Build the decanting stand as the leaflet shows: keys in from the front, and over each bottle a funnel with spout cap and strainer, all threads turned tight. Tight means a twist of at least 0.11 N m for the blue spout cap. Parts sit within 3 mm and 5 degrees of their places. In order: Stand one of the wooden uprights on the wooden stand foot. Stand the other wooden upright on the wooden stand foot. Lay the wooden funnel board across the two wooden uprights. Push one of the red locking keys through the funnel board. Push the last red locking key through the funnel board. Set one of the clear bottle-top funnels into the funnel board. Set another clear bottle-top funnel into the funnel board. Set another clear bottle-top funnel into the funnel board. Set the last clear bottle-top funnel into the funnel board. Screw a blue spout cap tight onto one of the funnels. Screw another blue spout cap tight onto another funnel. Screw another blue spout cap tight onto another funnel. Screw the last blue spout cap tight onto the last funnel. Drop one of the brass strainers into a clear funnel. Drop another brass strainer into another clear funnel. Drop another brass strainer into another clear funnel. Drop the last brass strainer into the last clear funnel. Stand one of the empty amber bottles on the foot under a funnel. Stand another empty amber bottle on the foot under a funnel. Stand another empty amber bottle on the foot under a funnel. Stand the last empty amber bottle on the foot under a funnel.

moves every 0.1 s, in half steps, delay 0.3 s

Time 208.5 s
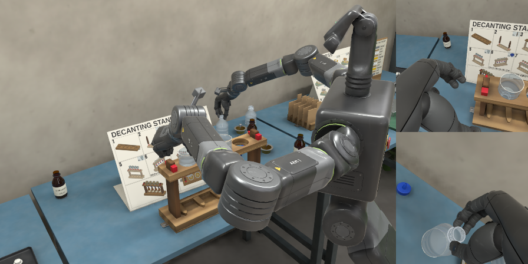C527 R520693676500600500444500583017t515530624i524563625m506560625r490540560l479540554e603618631 L480639500525585547590498457072t515497625i524410625m506410626r490460566l479461560e519603392

R502384499491498504500r500501498l500501498 L526498521523498484500
R502388499494498505500 L525500519521498485500
R503386501494500505500 L525498519521498485500
R503388492490500507500r499502499 L525498519523498484500
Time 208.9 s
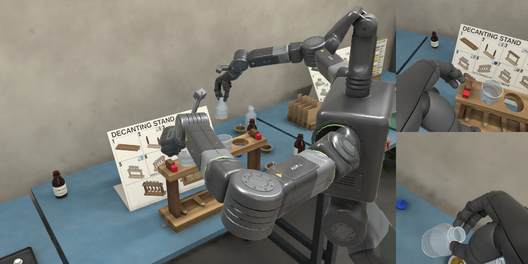C527 R520670676496600495443502582017t515530624i524563625m506560625r490541558l478541553e609609631 L485638505532573560590495457072t515497625i524410625m506410626r490460566l479461560e519606391

R500390478487498509500 L524498521524498486500
R503410453482496513500 L525500519522498487500
R503436427475494517500 L525500519521498485500
R506466405471492522500t500512497e554500504 L526500521523496484500
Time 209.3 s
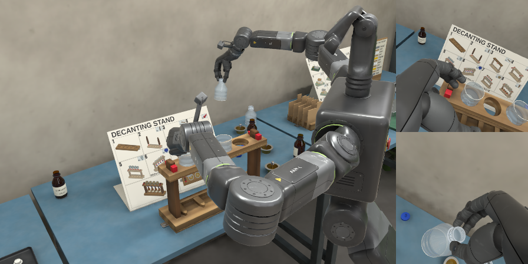C527 R520647675492599489443504582017t515530624i524563625m506560625r490542556l478542551e611603630 L491637510539559571590492458072t515497625i524410625m506410626r490460566l479461560e520609390

R505486394471492522500t500513496m500493497 L524500521521496485500
R505498390469494522500t501515496i498494498m500492497 L524500521521498485500
R503502391469494522500 L524500521521498485500
R502504394469494522500i499493498 L524500521522498487500
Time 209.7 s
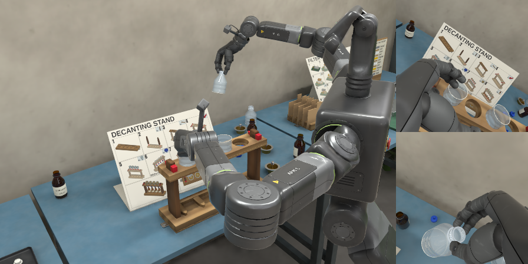C527 R520635659480594472438510578017t515530624i524563625m506560625r490543556l478542551e618601631 L496637514542542580590489458072t515497625i524410625m506410626r490460566l479461560e519611390

R502504401471494519500 L523500520521498487500
R502504405471494519500 L522500518520498486500
R502504410475494517500 L520500517520498486500
R502502414476494519500 L520500517518498487500
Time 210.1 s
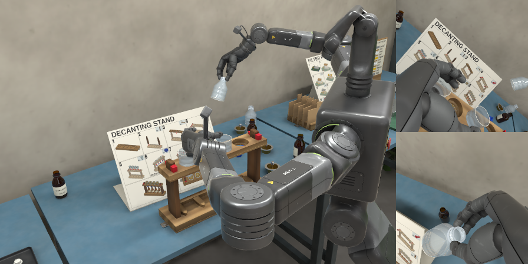C527 R521635636468582452433516572016t515530624i524563625m506560625r490543556l478542551e629606632 L501637519545525586589487457072t515497625i524410625m506410626r490460566l479461560e517612391

R502502410474494520500 L520500517518498487500
R502504401472492521500e523512497 L520500517519498488500
R502504392471492522500 L513500513515498490500
R502502389469492522500
